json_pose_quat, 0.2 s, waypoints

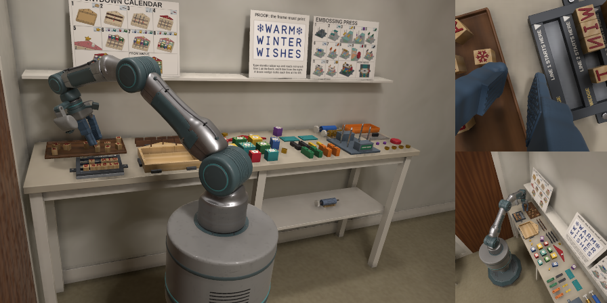R 478 446 73, -5 -37 -93, -93 35 -9, 27. Base. Camera -867 211 609, 90 -21 -38, -19 -98 9
{"arm": {"position": [0.478, 0.446, 0.073], "rotation": [0.127, 0.551, -0.812, 0.142], "gripper": 0.027}, "base": [0.000, 0.000, 0.000]}

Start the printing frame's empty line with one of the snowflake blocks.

{"arm": {"position": [0.524, 0.444, 0.067], "rotation": [0.132, 0.692, -0.671, 0.231]}}
